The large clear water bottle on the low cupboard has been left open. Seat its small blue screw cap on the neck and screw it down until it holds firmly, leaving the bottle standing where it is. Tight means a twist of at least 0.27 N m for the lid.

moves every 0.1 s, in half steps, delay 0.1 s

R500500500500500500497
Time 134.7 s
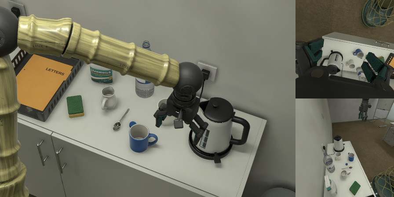C551 R537775444500600500413500549112e424675438

R496504507500498500500
R490512517500496500491
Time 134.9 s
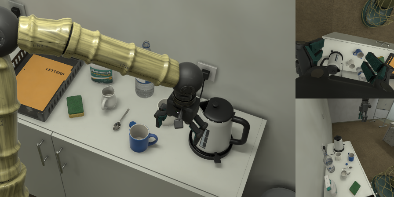C551 R537775444500600500413500549109e424675438

R484526535498492501500
R477540554500486500492
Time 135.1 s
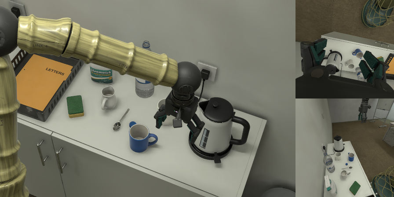C551 R536777446500600500412500547102e424675439

R470552568500484500500
R465558573500482500492e504500501
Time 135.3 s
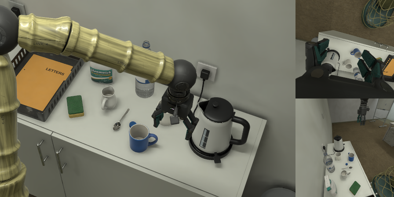C551 R532783455500600500408500540093e423677442

R463560578500480500500e508500498
R464558576502480499493e504508515
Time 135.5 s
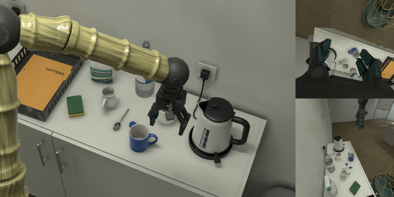C551 R529789462500600499406500535085e423677442

R464560578502482501500e501516529
R463558580501482502492
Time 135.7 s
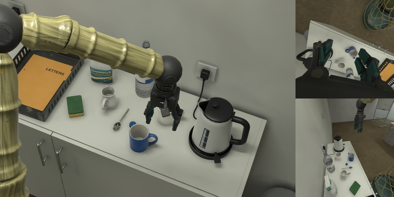C551 R525795470500600500404500528077e424678444

R464560578500480500500e518510514
R464558578502480499492e528504505
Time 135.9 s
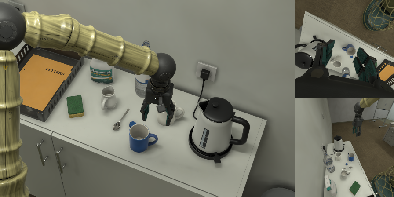C551 R520804481500600499402500519068e425681448

R466558577502482499500
R466560577502482499494
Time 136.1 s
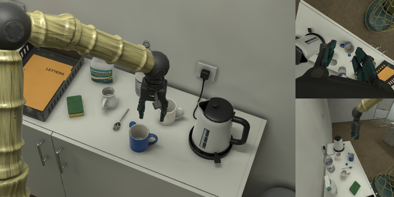C551 R517810489500600499401500512059e427682451

R464564578502480499500
R466566575502480501500e533522524
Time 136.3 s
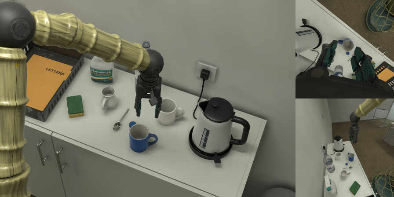C551 R514816496500600499400500506052e428684453

R469568570502480501500e543522522
R470572568502480499500e535530532
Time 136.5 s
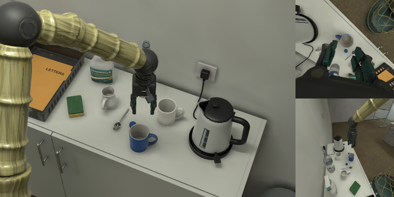C551 R510823504500600499400500498052e431687456

R472576565502482499500e528538542
R473580561502482499497
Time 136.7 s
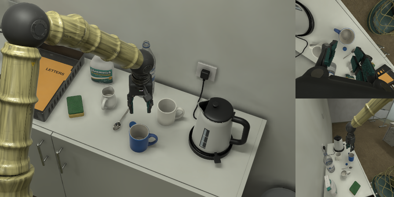C551 R507831512500600500400500491052e435690460

R477580554502482499500
R481578544500482500500
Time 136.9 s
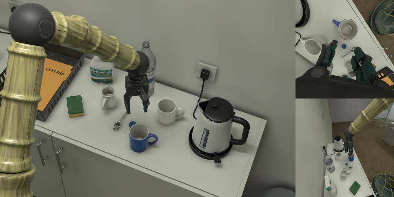C551 R504840518500600500401500484049e437695466

R486562533500486500500
R489542521502490499500
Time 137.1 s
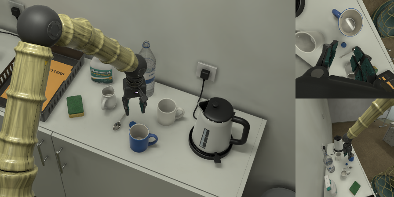C551 R502849523500600499403500478049e440700471

R495522512
hold
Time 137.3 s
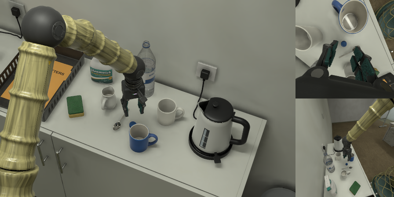C551 R501853525500600500403500475049e442703473

hold
hold
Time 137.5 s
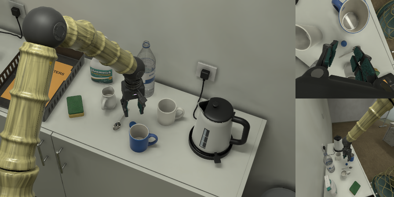C551 R501853525500600500403500475049e442704473

R498512501500494500500e505508505
R499530504500486500500e515518511
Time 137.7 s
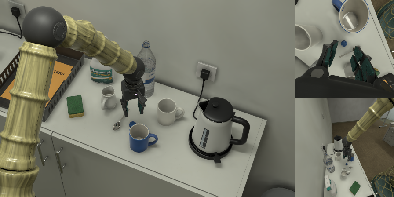C551 R501853525501600500403501474049e443704473

R500550508500478500500e531528517
R501564510500470500500e542536520
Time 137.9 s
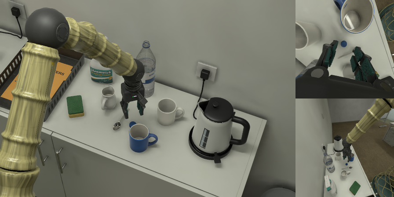C551 R501858526500600500405500468049e444706475

R500572508500468500500e545542521
R498570507501468502500e544544517
